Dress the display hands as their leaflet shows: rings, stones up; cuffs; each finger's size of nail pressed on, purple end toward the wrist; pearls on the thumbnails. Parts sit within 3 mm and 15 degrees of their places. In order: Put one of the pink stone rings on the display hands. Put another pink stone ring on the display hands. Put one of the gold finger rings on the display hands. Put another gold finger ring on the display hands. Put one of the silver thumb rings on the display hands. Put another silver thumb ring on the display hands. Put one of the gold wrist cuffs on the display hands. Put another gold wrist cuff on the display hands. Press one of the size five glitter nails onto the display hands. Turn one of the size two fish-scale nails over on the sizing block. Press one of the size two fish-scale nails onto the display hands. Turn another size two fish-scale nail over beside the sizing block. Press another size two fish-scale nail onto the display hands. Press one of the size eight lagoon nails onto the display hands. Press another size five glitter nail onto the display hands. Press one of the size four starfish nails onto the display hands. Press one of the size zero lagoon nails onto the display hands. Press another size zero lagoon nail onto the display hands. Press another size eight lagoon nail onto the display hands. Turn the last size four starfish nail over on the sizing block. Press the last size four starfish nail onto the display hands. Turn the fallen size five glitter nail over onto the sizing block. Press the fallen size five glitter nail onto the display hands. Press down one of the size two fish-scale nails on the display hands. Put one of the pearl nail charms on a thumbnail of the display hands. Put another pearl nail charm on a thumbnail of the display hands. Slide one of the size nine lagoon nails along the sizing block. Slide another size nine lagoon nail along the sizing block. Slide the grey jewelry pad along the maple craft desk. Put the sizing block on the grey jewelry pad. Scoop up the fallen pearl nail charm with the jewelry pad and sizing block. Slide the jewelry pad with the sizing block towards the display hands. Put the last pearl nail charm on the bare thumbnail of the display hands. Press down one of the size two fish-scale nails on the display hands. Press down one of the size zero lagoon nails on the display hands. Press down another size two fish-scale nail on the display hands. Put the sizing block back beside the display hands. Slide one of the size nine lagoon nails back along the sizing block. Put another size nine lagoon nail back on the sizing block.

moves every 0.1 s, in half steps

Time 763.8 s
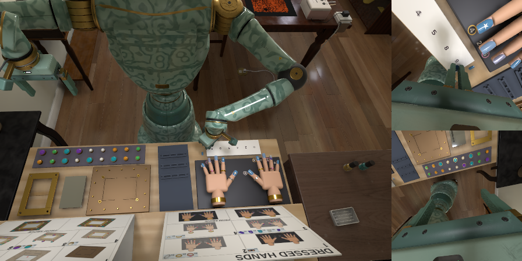C562 R400641353501600500400501494110e342610390 L523723349499600499434499425008e585642377

L488500502500410502500
L486500504502410500500
L486500504502410500500e488494486
L488498502500410500500
L488498502500410500500
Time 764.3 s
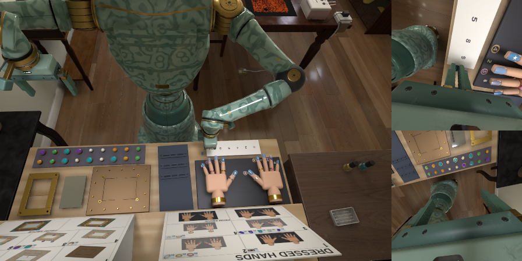C562 R400641353500600500400501494110e342610390 L519723349499600500513500401008e583642375

L488500504500410500500
L486500502500410500500
L486498502500412500500
L488498502500412500500
L488500504500410500500
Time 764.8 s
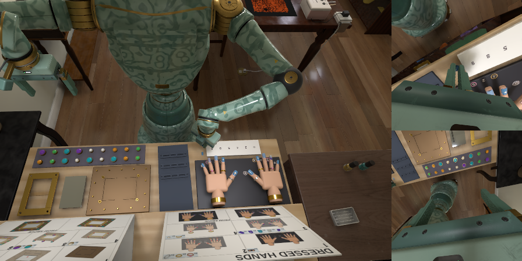C562 R400641353500600500400501494110e342610390 L516723350499600500583500445008e580642373

L488500504500410500500
L488500502500420502500
L490504502500432502500
L494514502500456500500
L496522500500480500500
